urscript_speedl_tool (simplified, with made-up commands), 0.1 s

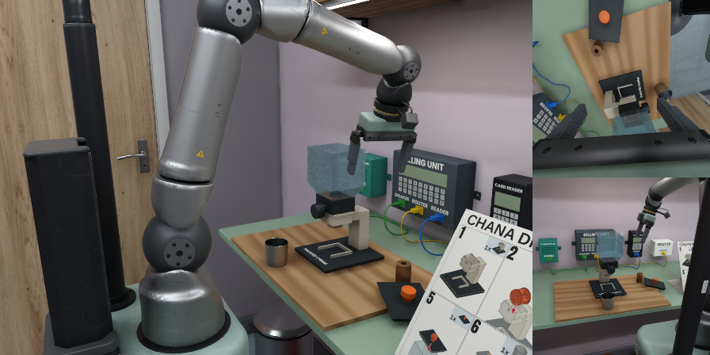R 235 217 947, -12 96 26, -97 -5 -25, 110. Camera 505, -1 24 97, 100 3 0

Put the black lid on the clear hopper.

speedl(in_tool([0.178, -0.042, 0.139, 0.01, 0.11, 0.16]), a=5)
rq_move(93)
